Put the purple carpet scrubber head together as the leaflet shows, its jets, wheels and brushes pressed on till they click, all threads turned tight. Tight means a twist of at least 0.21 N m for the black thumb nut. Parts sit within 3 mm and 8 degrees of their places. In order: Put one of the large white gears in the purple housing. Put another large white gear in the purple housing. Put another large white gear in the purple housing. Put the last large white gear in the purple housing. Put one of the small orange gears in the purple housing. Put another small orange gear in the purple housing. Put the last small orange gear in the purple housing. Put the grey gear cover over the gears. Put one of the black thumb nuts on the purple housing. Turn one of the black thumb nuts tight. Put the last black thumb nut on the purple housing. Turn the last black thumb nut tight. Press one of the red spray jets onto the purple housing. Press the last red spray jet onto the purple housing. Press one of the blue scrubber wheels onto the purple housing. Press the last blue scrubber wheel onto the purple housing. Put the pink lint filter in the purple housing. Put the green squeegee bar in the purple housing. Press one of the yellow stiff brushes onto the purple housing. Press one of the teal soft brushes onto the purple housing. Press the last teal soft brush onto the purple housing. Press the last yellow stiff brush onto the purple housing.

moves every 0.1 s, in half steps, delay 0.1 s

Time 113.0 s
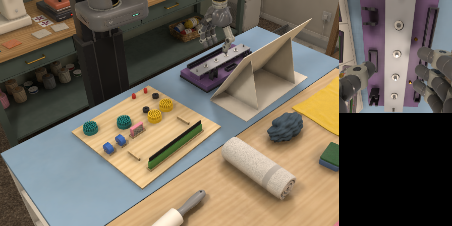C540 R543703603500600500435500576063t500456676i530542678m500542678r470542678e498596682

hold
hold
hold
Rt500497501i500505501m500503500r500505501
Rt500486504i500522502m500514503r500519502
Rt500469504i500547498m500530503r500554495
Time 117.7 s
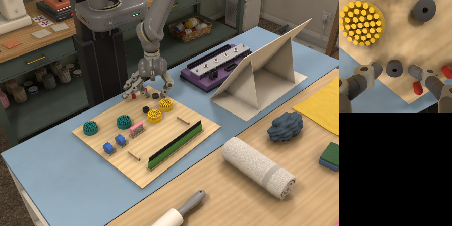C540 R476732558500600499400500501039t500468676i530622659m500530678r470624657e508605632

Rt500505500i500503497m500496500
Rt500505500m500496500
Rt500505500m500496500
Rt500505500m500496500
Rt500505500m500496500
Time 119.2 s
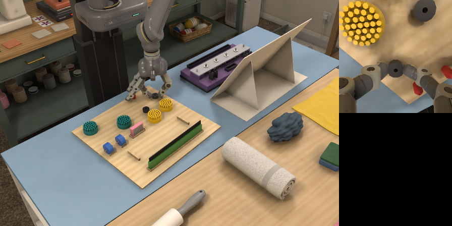C540 R476732558500600499400500501021t500477676i530607671m500521678r470608670e508605632

R500482500
R500464500
R504442502e488468526
R511428510e486462542
R539436528e485462563
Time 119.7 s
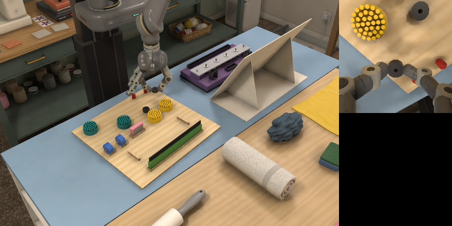C540 R477722558500600499400500502021t500477676i530603673m500521678r470604672e506600635

R566454549e488470578
R582472560e491480584
R587486564e492488578
R587492561e491496572
R587494561e489498566
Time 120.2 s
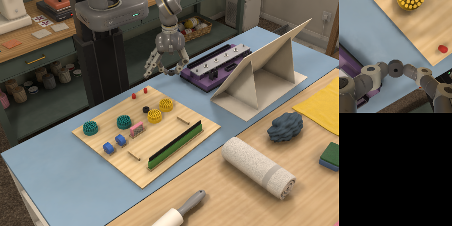C540 R496712573500600499400500502021t500477676i530603673m500521678r470604672e503593656

R586494562502498499500e488498560
R586494562e489500554
R586494562e490502551
R587494561e490504544
R587494561e490506541
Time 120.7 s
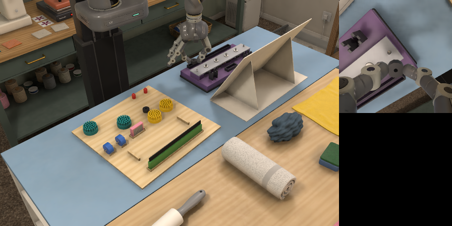C540 R520710590499600499400500501021t500477676i530603673m500521678r470604672e499593673

R586494562
R586494562
R586494562
R587494561502498499500
R587494561e502518522
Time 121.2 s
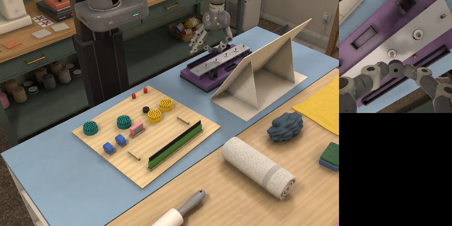C540 R544709608499600499400499501021t500477676i530603673m500521678r470604672e497595683

R586494562
R586494562
R587494561
R584498559
R573506553
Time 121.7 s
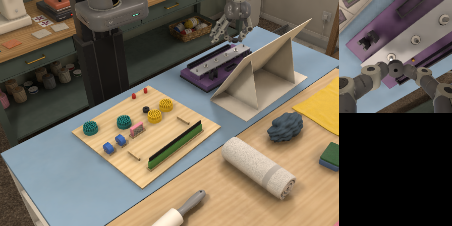C540 R568707626499600499400499500021t500477676i530603673m500521678r470604672e499601686

R560514543
R533524522
R510530505e509524506
R499520498e504516507
Re499502503
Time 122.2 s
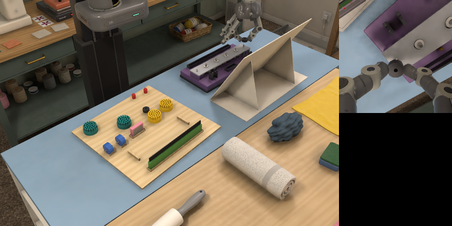C540 R578713633499600500400499500021t500477676i530603673m500521678r470604673e503608686

hold
hold
R500500500
hold
R500504500
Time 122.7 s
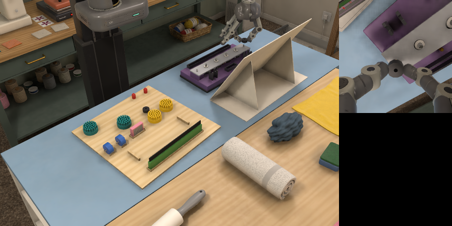C540 R578713633500600500400500500021t500477676i530603673m500521678r470604673e503609687

R497510499
R498514501
R498514501
R500514500
R499514498
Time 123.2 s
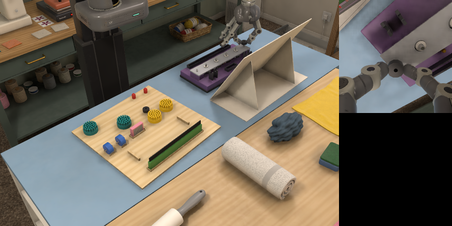C540 R578716633500600500400500500021t500477676i530603673m500521678r470604673e504610687

R499510498
R500506500
hold
hold
R501500497499540498500t500510497m500483494
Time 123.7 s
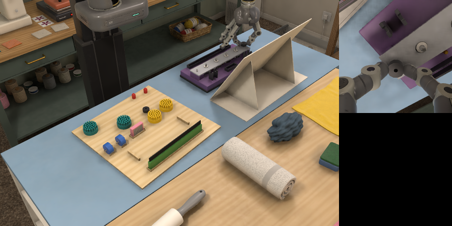C540 R578718634500600500400500500021t500477676i530603673m500522678r470604673e504611687

R499500498499580498500t500511496m500482493
R500500500500594500500
R502500499500596500500
R501500497500596500500
R502500499502596499500e500508504
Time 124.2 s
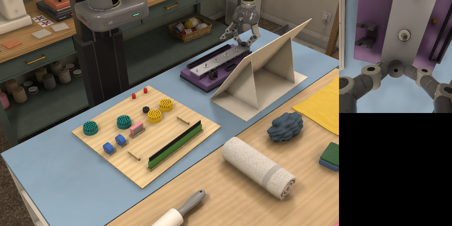C540 R578718634500600499428500569020t500478675i530603673m500521678r470604673e504612688

R502500499502596499500
R502498499500594500500
R502500499500594500500
R502500499499596498500
R502498499500596500500
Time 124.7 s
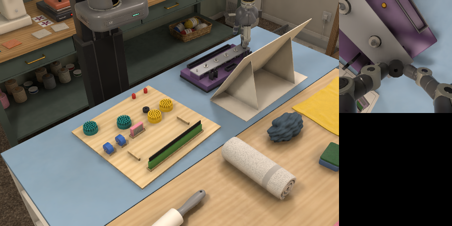C540 R578718633500600500512500599020t500478675i530603673m500521678r470604673e504613688

R502498499500594500500e500508504
R502500499500594500500
R502498499500596500500
R502500499500594500500m500484494
R502500499500594500500t500505499i500502499m500492498
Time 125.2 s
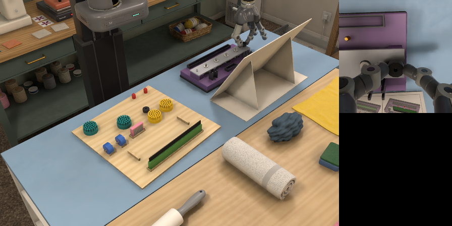C540 R578718634500600500586500551020t500477675i530603673m500521677r470604673e504614689

R502498499500596500500t500501500i500501500m500501500
R502500499500570500500t500499500m500502500e500506504
R500502500499516498500t500498499m500503500
R501504502500464500500t500497499i500499501m500504500
R501502502500428500500t500496500i500501499r500503498
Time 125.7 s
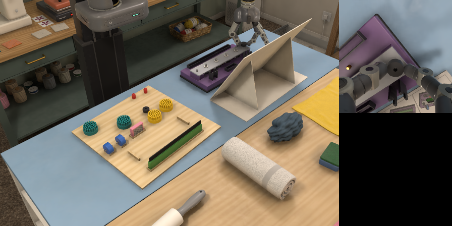C540 R578718633500600499600500502025t500475676i530604673m500524678r470604673e504615690

R500500500500408500500t500496500i500502499
R498498501500404500500t500497500e500500500
R500500500500404500500i500507495r500506496
R500502500500402500500i500510493m500501500r500511492
R499500498500404500500i500512491r500511492
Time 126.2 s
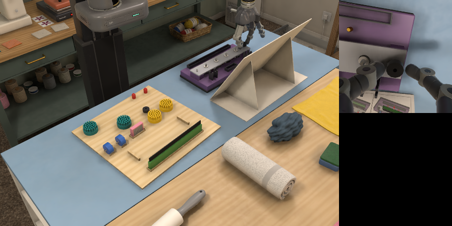C540 R578719634500600500562500578033t500470676i530607671m500526678r470609669e504614689

R497498499500404500500i500509493r500510492
R500498500500404500500i500511491r500508493e499500503
R500500500498404501500i500510491r500506495
R500502500498404501500
R499500498500404500500i500505496r500502498
